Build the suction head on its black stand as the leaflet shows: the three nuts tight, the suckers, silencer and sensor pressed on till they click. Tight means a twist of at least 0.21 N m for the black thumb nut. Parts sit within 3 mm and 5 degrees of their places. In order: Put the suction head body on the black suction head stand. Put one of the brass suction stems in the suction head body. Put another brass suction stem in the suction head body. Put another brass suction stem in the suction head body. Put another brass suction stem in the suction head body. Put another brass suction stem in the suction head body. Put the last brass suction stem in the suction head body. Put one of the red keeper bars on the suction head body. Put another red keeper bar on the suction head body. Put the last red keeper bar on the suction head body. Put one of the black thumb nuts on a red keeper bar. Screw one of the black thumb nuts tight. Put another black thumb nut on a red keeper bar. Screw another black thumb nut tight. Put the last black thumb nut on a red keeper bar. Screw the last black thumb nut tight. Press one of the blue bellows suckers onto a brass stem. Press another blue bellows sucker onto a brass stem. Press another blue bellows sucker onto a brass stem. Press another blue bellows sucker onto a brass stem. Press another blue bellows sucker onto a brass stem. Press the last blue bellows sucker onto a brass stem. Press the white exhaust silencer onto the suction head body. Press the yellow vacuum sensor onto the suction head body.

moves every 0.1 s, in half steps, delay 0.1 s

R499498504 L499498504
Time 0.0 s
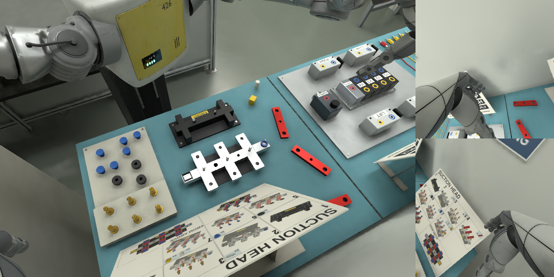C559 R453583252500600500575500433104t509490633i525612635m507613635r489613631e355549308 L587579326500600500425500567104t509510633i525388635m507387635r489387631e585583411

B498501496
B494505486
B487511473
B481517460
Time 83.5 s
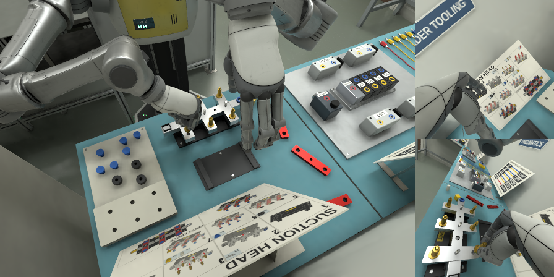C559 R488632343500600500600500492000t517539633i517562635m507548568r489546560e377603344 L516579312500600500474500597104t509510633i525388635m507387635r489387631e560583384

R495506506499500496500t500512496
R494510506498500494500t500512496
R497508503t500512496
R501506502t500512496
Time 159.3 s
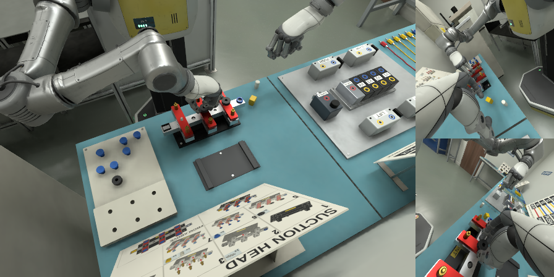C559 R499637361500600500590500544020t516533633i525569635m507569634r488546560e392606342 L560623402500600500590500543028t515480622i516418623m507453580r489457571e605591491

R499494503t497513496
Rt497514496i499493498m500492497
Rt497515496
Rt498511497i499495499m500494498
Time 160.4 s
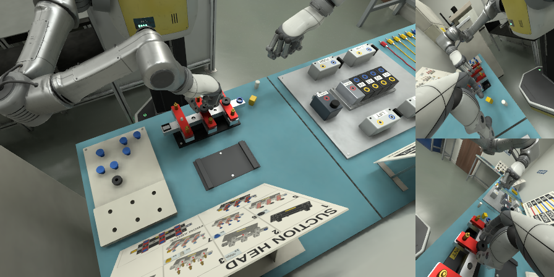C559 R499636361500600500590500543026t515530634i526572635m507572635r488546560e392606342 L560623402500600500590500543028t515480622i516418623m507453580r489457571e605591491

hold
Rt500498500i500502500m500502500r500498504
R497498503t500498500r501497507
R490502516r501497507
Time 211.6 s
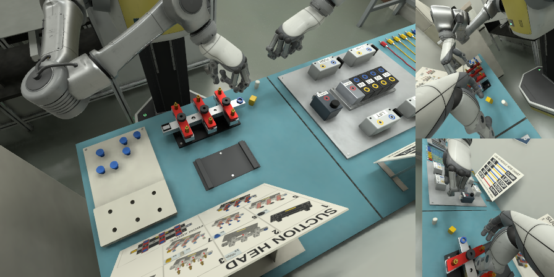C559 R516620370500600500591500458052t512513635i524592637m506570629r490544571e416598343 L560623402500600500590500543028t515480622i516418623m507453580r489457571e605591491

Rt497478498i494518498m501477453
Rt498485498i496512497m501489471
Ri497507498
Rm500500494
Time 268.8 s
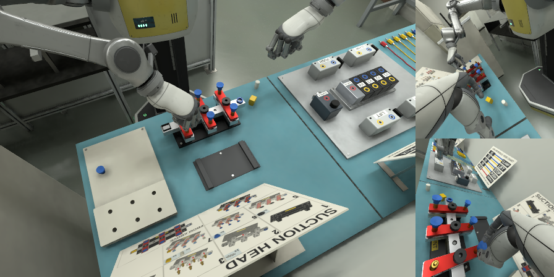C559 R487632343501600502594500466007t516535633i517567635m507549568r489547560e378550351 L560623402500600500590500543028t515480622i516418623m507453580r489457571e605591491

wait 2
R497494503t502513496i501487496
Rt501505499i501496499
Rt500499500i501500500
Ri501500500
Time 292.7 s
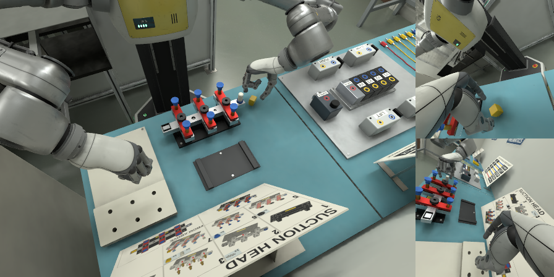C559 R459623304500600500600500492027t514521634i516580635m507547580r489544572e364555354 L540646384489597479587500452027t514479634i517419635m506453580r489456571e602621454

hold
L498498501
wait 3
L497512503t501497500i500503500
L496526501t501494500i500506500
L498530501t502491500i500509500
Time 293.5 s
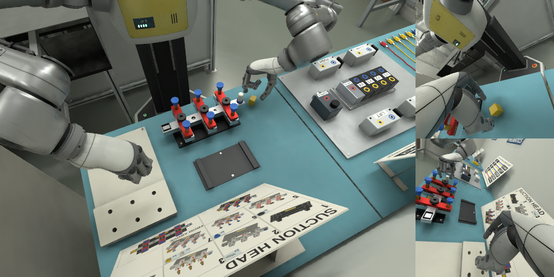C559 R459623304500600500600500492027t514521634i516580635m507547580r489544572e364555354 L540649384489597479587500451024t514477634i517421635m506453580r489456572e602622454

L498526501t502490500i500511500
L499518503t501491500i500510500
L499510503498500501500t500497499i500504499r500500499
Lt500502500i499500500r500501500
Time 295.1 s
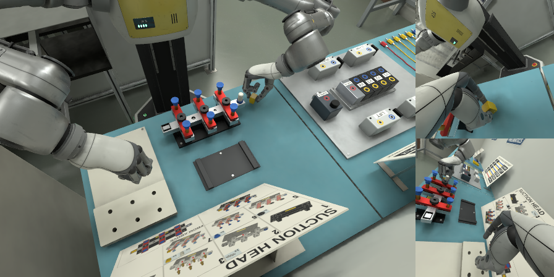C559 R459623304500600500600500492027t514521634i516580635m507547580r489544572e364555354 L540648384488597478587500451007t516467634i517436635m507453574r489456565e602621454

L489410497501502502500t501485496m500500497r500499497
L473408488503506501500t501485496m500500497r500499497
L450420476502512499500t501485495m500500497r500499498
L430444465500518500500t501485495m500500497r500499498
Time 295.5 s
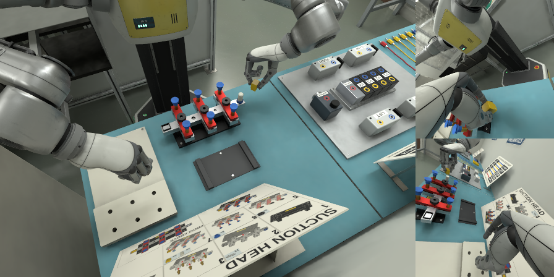C559 R459623304500600500600500492027t514521634i516580635m507547580r489544572e364555354 L536630382488597479586500449007t516467634i517436635m507452571r489455561e602613442

L417466457500522500500t501485495m500499498
L410484455500524500500t501485496m500499498
L406492456498524501500t501485496
L406496456498524501500t501485496
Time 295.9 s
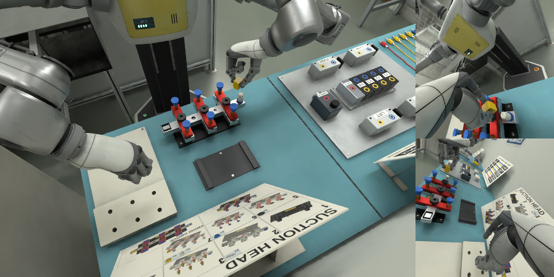C559 R459623304500600500600500492027t514521634i516580635m507547580r489544572e364555354 L519624373485597482576500435007t516467634i517436635m507451568r489454560e591613418

L406496456499524503500t501485496
L408496454499524503500t501485495e430482411
L408496454498524501500t501485495e435464420
L408496456496524501500t501485495e425472423
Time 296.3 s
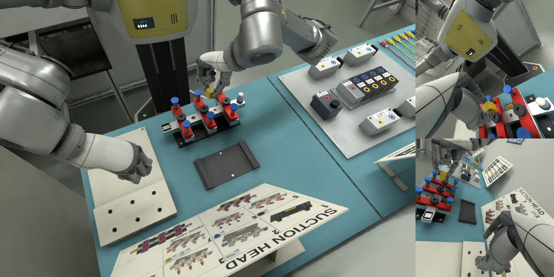C559 R459623304500600500600500492027t514521634i516580635m507547580r489544572e364555354 L496623362481597486561500421007t516466634i517436635m507451567r489454560e576609398

L408498456496524501500t501485496e416482428
L410506455498524501500t501485496e419470436
L413520458499522503500t501485496e419474444
L430534465497518503500t501485495
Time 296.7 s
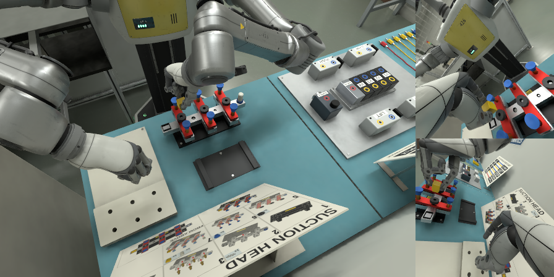C559 R459623304500600500600500492027t514521634i516580635m507547580r489544572e363555354 L479624353479597489548500412007t516466634i517436635m507451567r489454560e558604384

L457546478496512501500t501485495
L481546491t501485495
L496532499t501485496
L501516502499500503500t501485496
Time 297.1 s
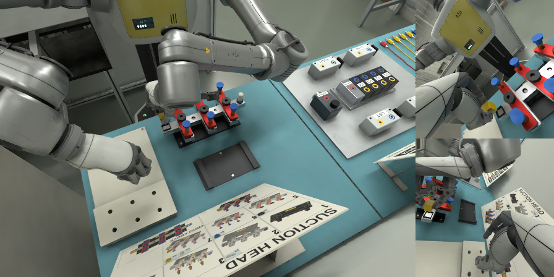C559 R459623304500600500600500492027t514521634i516580635m507547580r489544572e363555354 L470633349478597490541500409007t516466634i517436635m507451567r489454560e552608382

Lt501485496
L501500502t501485495
Lt501485495
Lt501485495
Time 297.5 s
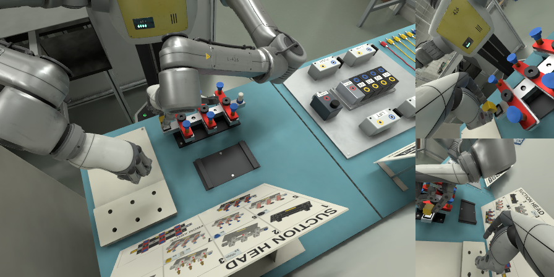C559 R459623304500600500600500492027t514521634i516580635m507547580r489544572e363555354 L470635349477597490541500409007t516466634i517436635m507451567r489454560e552609382

Lt501485495
Lt501485496
Lt501485496
Lt501485496
L503498503t501485495
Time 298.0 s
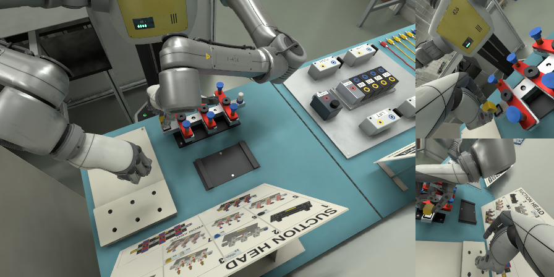C559 R459623304500600500600500492027t514521634i516580635m507547580r489544572e363555354 L470635349477597490541500409007t516466634i517436635m507451567r489454560e552609382

Lt501485495
L503498503t501485495
Lt500485495
Lt500485496
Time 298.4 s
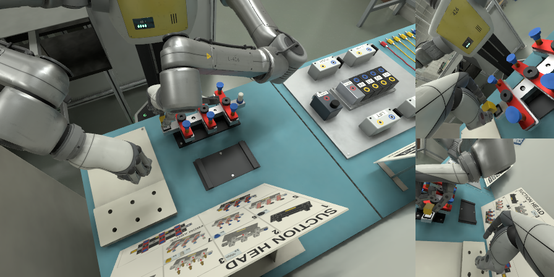C559 R459623304500600500600500492027t514521634i516580635m507547580r489544572e363555354 L470634349477597490541500409007t516466634i517436635m507451567r489454560e552609382

Lt500485496
Lt500485495
Lt500485495
Lt500485495
Lt500485495
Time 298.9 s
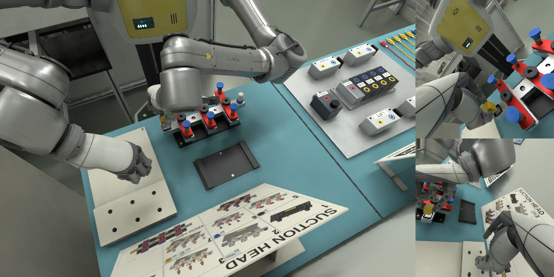C559 R459623304500600500600500492027t514521634i516580635m507547580r489544572e363555354 L470635349477597490541500409007t516466634i517436635m507451567r489454560e552609382

Lt500485495
Lt500485495
L501500502t500485496
L503506501t500485496
L504512501502502499500t500485496
L504512501t500485495
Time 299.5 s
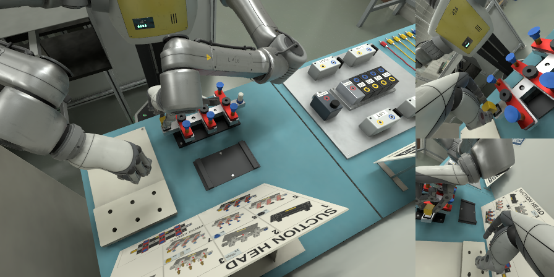C559 R459623304500600500600500492027t514521634i516580635m507547580r489544572e363555354 L470636349477597491540501409007t516466634i517436635m507451567r489454560e552609382

L501508502t500485495
L497504505t500485495
L495504506t500485495
L499504503t500485495
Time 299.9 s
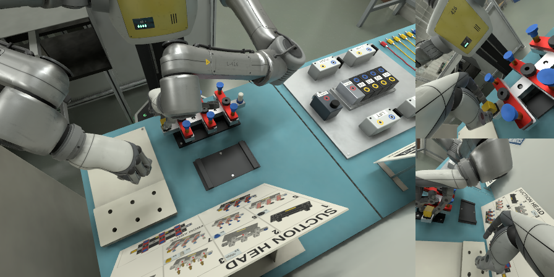C559 R459623304500600500600500492027t514521634i516580635m507547580r489544572e363555354 L470638349477597491540500409007t516467634i517436635m507451567r489454560e551610382

L501504502t500485495
Lt500485495
L501504502t500485496
Lt500485496
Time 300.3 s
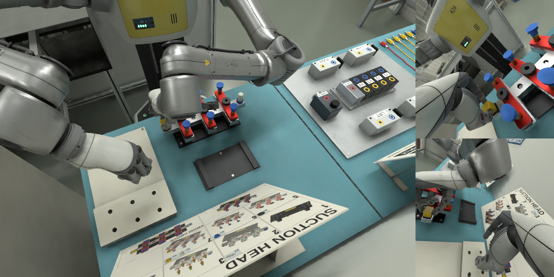C559 R459623304500600500600500492027t514521634i516580635m507547580r489544572e363555354 L470639349478597491540501409007t516467633i517436635m507451567r489454560e551611382

Lt500485496
Lt500485495
L501500502t500485495
L501502502t500485495
L503506503t500485495
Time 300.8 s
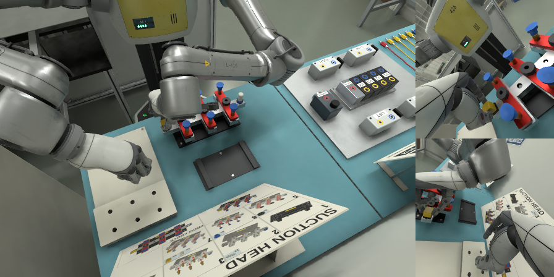C559 R459623304500600500600500492027t514521634i516580635m507547580r489544572e363555354 L470639349478597491540501409007t516467633i517436635m507451567r489454560e551611382

L503508503t500485496
L501508502t500485495
L501506502t500485495
L501498502t500485495
L501492502t500485496i502513495
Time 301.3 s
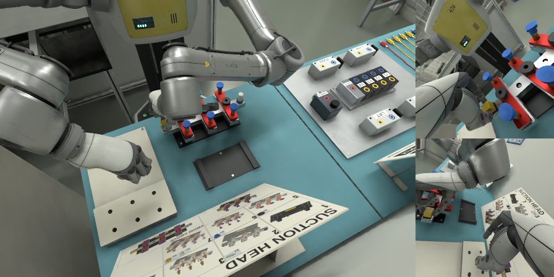C559 R459623304500600500600500492027t514521634i516580635m507547580r489544572e363555354 L470639349477597491540501409007t516467633i517436635m507451567r489454560e551611382

L501492502t500485496
Lt500485496
Lt500485496i502514495
Lt500485495
Lt500489497i502511497
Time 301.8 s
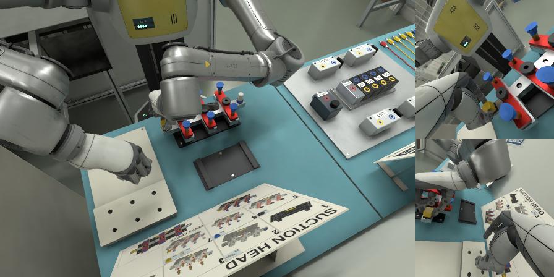C559 R459623304500600500600500492027t514521634i516580635m507547580r489544572e363555354 L470639349478597491540501409007t516467634i517435635m507451567r489454560e551611382

L501492504t500496499i501504499
Lt500501500i500499500
hold
Lt500501500
Li500499500
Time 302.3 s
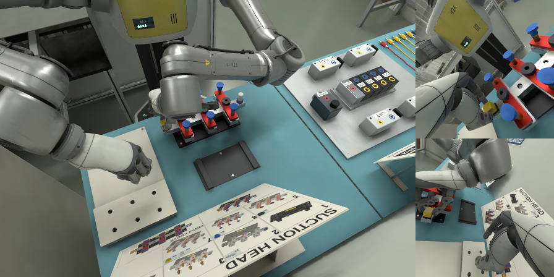C559 R459623304500600500600500492027t514521634i516580635m507547580r489544572e363555354 L470638349477597491540500409010t515469634i517434635m507451567r489454560e551611382

L501496502t500502500i500497500
L501486502t499507500i499492500m500501503r500501503
L502474506t498510500i499489500m500501505r500501506
L507458515t498511500i499487500m500501509r500501507
L510444526t498511500i500488500m500501508r500501506
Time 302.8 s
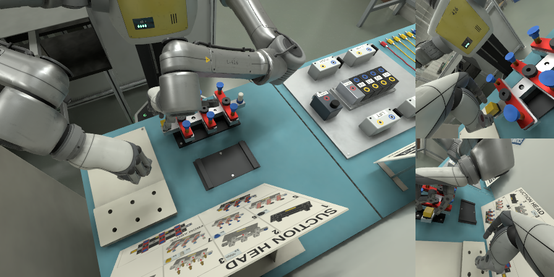C559 R459623304500600500600500492027t514521634i516580635m507547580r489544572e363555354 L470633350478597490541500409025t514478634i516422635m507453573r489455565e552608382

R501498504 L515432541t498509500i500490500m500500506r500501505
L519428555t499505500m500500504r500501504e533462511
L522428562i500497500
L524428562
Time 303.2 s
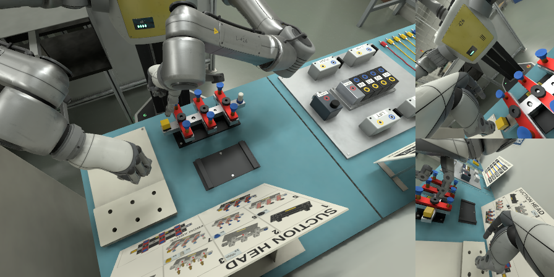C559 R459623304500600500600500492027t514521634i516580635m507547580r489544572e363555354 L474620358478597490541500409037t513486634i516413635m507453579r489456571e559600384

L524432562
L522438562
L519454555
L514472544
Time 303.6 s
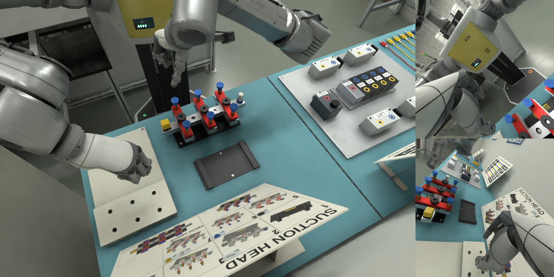C559 R459623304500600500600500492027t514521634i516580635m507547580r489544572e363555354 L478606371478597489541499409038t512486634i516412635m507453580r489456571e565593387

L508492527
L504508511
hold
hold
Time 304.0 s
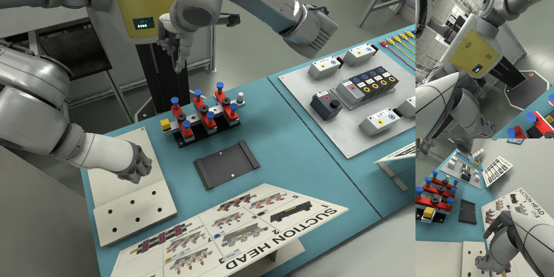C559 R459623304500600500600500492027t514521634i516580635m507547580r489544572e363555354 L480605375477597490541500409038t512486634i516412635m507453580r489456571e567594389

hold
hold
hold
hold
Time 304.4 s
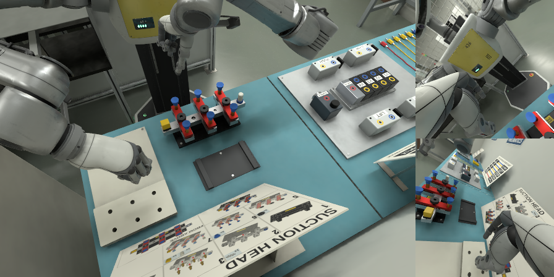C559 R459623304500600500600500492027t514521634i516580635m507547580r489544572e363555354 L480605376477597491540501409038t512486634i516412635m507453580r489456571e567594388

hold
hold
hold
hold
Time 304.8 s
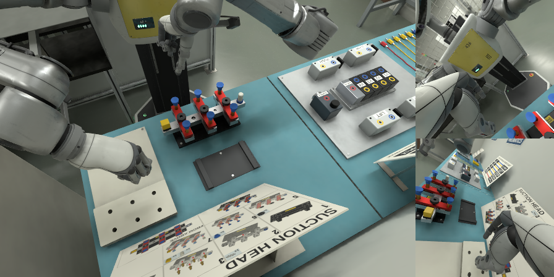C559 R459623304500600500600500492027t514521634i516580635m507547580r489544572e363555354 L480605375477597491540501409038t512486634i516412635m507453580r489456571e567594388

done
